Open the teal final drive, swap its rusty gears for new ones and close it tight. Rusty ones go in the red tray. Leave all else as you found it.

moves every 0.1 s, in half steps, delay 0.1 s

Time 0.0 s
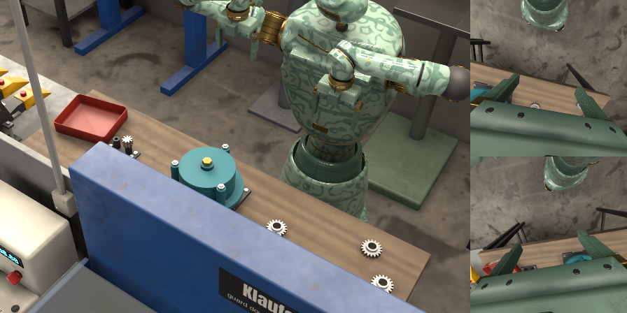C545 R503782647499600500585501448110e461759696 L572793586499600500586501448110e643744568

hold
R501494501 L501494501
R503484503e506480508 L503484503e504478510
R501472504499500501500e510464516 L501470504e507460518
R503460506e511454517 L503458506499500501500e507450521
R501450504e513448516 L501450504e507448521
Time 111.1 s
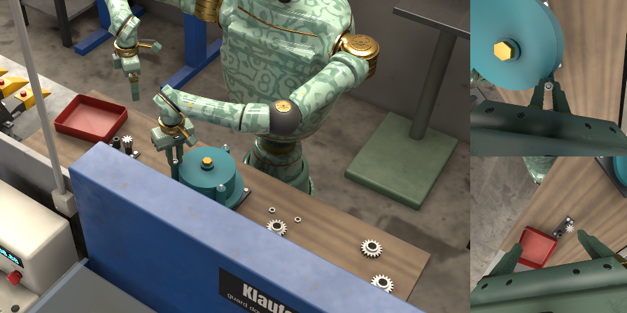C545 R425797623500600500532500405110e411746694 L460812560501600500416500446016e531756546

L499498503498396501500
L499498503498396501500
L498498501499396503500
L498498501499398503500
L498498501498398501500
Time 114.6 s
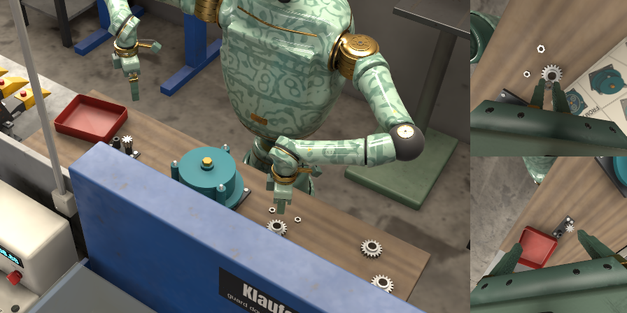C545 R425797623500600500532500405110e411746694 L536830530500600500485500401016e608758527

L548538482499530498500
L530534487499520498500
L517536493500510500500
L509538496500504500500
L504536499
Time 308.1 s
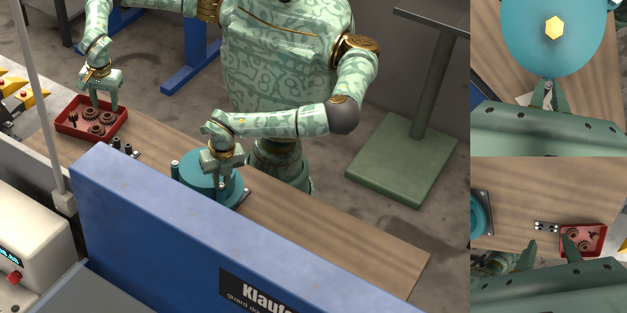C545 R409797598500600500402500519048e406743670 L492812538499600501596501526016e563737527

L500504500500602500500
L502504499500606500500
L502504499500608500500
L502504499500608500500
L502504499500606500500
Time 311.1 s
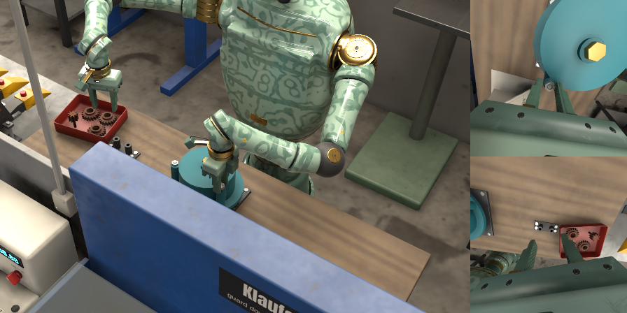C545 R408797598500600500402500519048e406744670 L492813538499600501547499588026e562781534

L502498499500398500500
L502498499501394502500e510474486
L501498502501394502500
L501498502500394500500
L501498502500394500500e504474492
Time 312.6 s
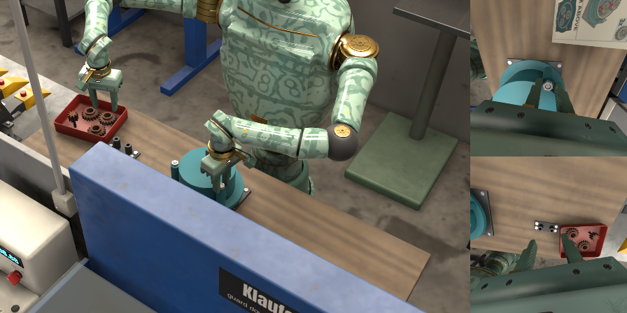C545 R409797598500600500402500519048e406744670 L492813538498600501440500420026e565758526

L502498499500394500500e499478498
L500498500500394500500
L499500503500394500500
L501498502501394502500
L501498502501394502500
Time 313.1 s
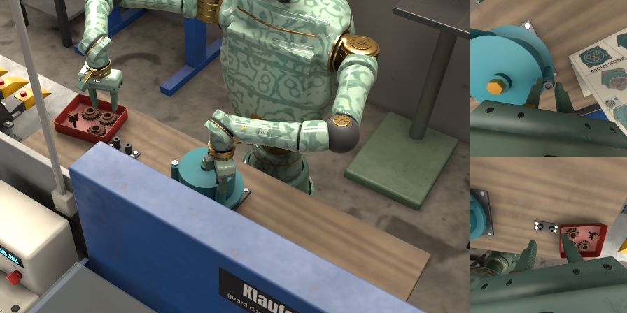C545 R409797598500600500402500519048e406744670 L492813538499600500536501407026e565751526

L503498501502394499500
L500498500502394499500
L500498500500394500500
L501500502500402500500
L501500502500440500500
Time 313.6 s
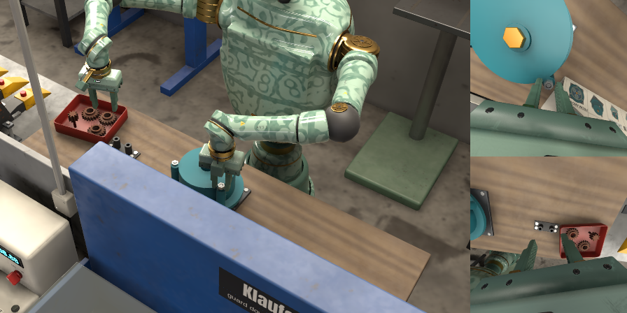C545 R409797598500600500402500519048e406744670 L492813537499600500598501480026e564742527

L500498500500480500500
L500498500
L501498502500500500474
hold
hold
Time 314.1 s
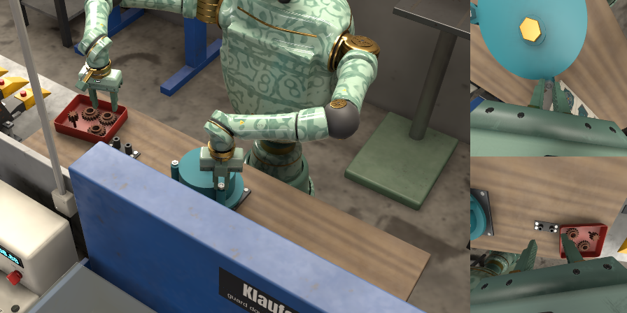C545 R409797598500600500402500519048e406744670 L492813538499600501600501497016e563740527

hold
hold
hold
L500500500500546500500
L500500500500590500500
L502500499501604502500
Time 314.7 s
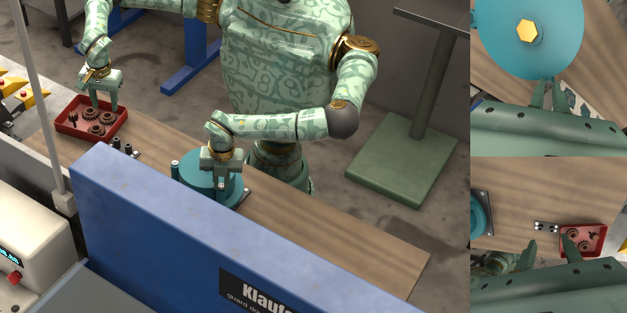C545 R409797598500600500402500519048e406744670 L492813538499600501599501484016e563741527

L502500499501606502500
L502500499498606501500
L502500499498606501500
L502500499500606500500
L502500499500606500500
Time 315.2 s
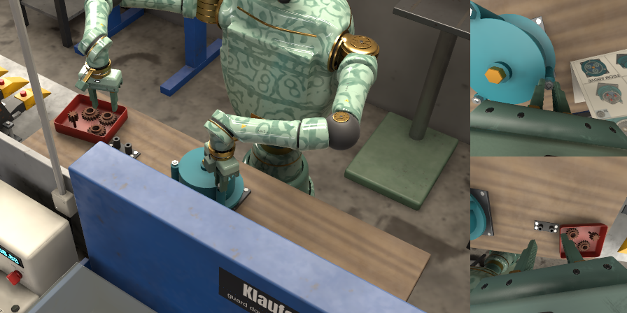C545 R409797598500600500402500519048e406744670 L492813538499600501539501408016e565749526

L502500499498606501500e506536501
L502500499498606501500
L502500499500606500500
L502500499498606501500
L501500497498606501500
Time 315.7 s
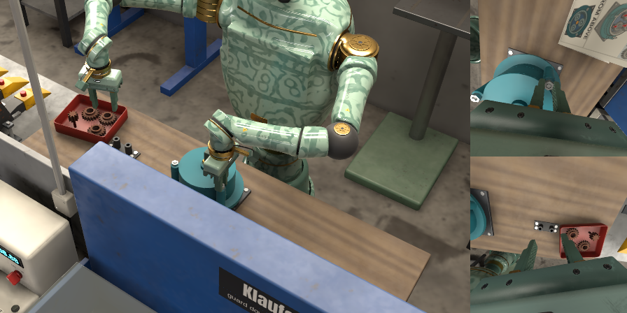C545 R409797598500600500402500519048e406743670 L492813538499600501443500418016e565758526

L501500497500606500500
L501500497498606501500
L501500497498606501500
L501500497498606501500
L501500497498606501500e497534509
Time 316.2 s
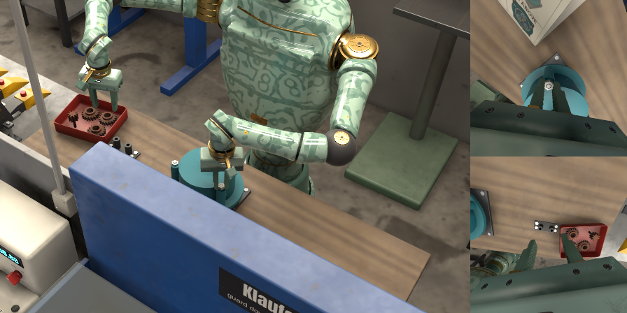C545 R409797598500600500402500519048e406743670 L492813538499600501400499504016e565765527

L501500497498606501500
L498500497498606501500
L498500497500606500500
L498500497498606501500
L498500497498606501500e494534513
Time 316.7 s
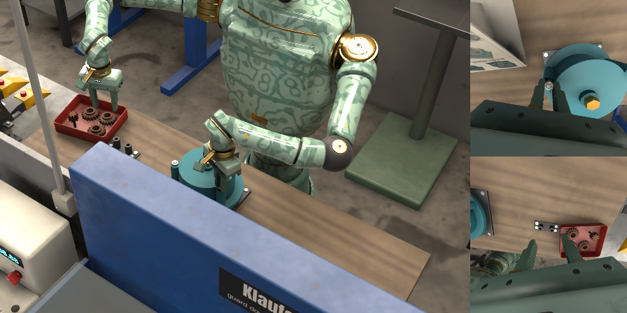C545 R409797598500600500402500519048e406743670 L493813538499600501450498586016e564772530

L498500497498606501500
L496500498499606503500
L496500498498600501510
L496500498498562501500
hold
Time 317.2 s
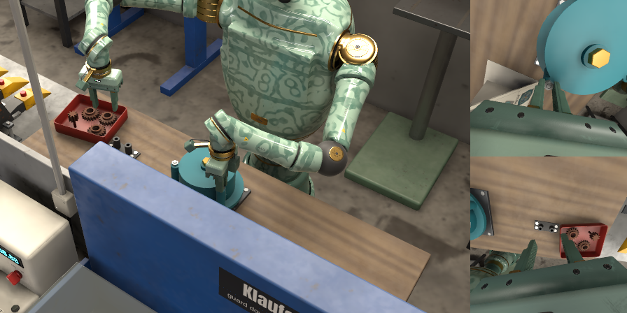C545 R409797598500600500402500519048e406743670 L493813538500600501545499590016e562780533

L499500503501502502500
L502498503501492502500
L501498502500456500500e502492496
L501498502500416500500
L501500502500396500500
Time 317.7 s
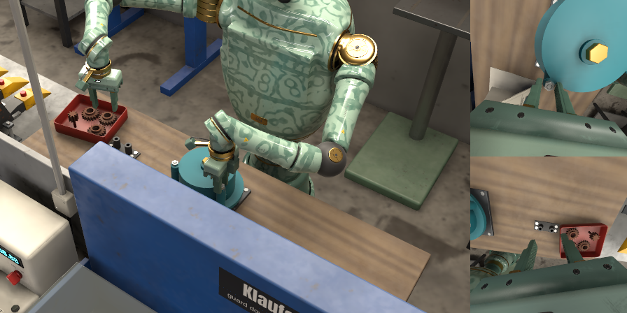C545 R409797598500600500402500519048e406743670 L492813538499600501540500592026e562780533

L501500502500394500500
L502498499500394500500e507476488
L502498499501394502500
L501498502501394502500
L501498502500394500500
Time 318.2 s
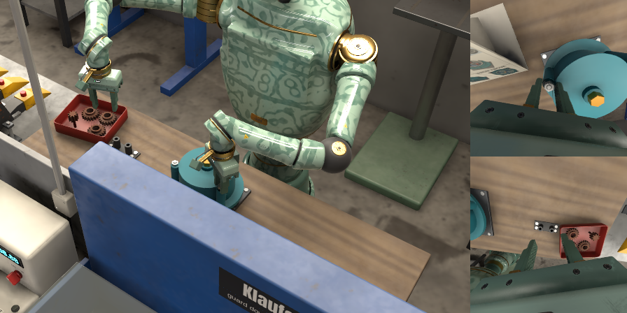C545 R409797598500600500402500519048e406744670 L492813537499600501445498583026e564773530

L501498502502394499500
L500498500502394499500e503478493
L500500500500394500500
L501500502500394500500
L501498502500394500500
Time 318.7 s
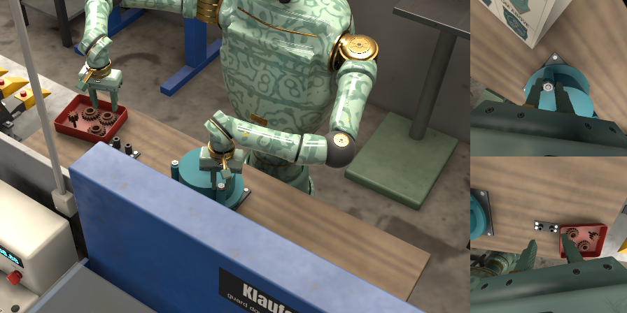C545 R409797598500600500402500519048e406744670 L492813537499600501400499498026e565765527

L501498502500394500500
L503498501500394500500
L502498499501394502500e505478497
L500498500501394502500
L501500502502396499500
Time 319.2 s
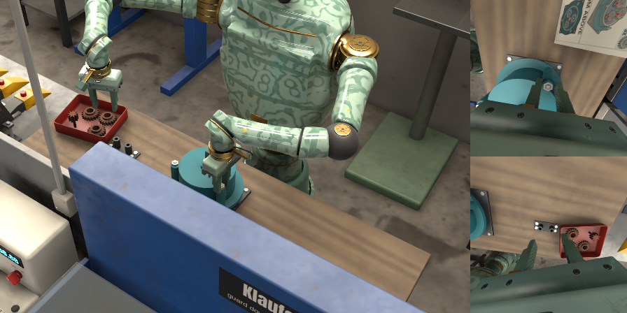C545 R409797598500600500402500519048e406744670 L492813537498600501448500414026e566757526

L501498502502396499500
L500498500500394500500
L500498500500394500500
L501498502500394500500
L501498502500394500500
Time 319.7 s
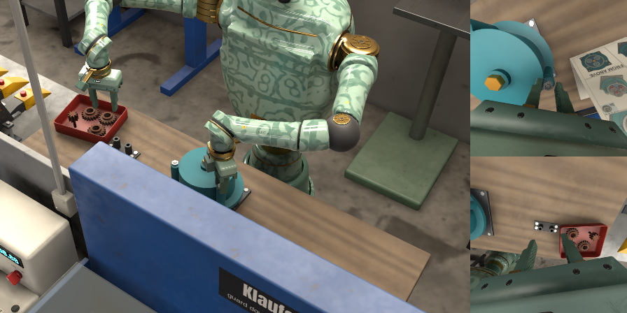C545 R409797598500600500402500519048e406744670 L492813537498600500544501410026e565749526

L501498502500394500500e497478502
L502498499500394500500
L502500499500402500500
L501500502501438502500
hold
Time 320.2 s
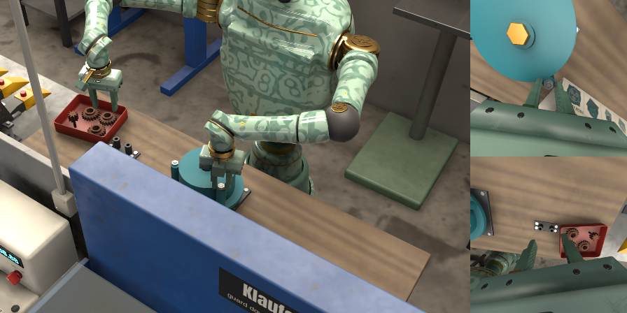C545 R409797598500600500402500519048e406743670 L492813537499600500599501488026e564742527

hold
L500498500500500500474
hold
hold
hold
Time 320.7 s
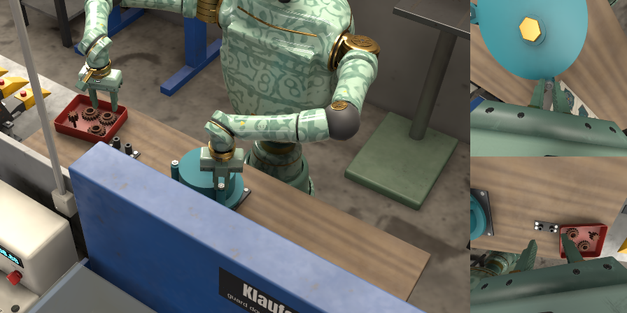C545 R409797598500600500402500519048e406743670 L492813538498600501600502498016e564741527

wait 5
L502498499
hold
hold
L502498499500546500500
L502498499500590500500
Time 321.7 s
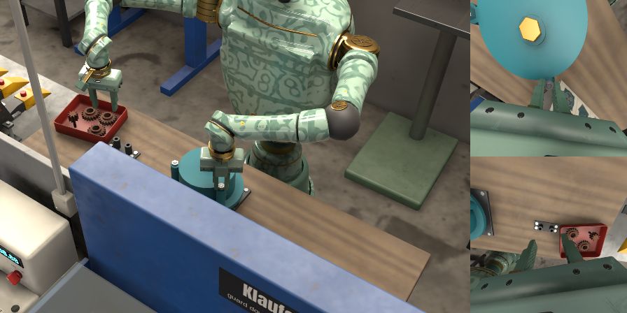C545 R409797598500600500402500519048e406743670 L492813538498600501600502493016e564741527

L502498499500604500500
L502498499500606500500
L502498499498608501500
L502498499498606501500
L503498498498606501500
